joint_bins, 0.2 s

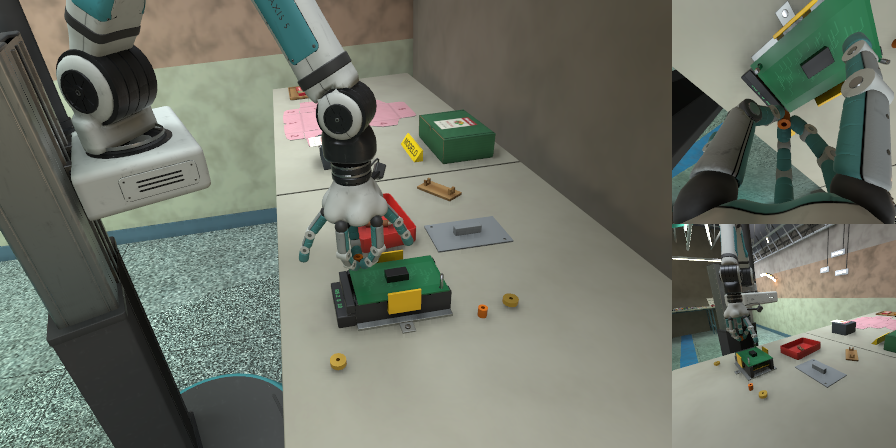R joints 48 26 126 -1 27 63, 337 -308 123, 0 -1 -100, -35 -94 1, 10, tips 0 -13 145, 93 -30 144, 8 10 146, -8 11 146, -90 -29 145. Torso joints 796. Base. Camera 63 -825 555, 36 77 -52, 88 -47 -9

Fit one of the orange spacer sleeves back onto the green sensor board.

111 120 138 128 127 145 0 128 128 128 127 128 129 128 128 128 128 128 128 128 128 128 128 128 128 128
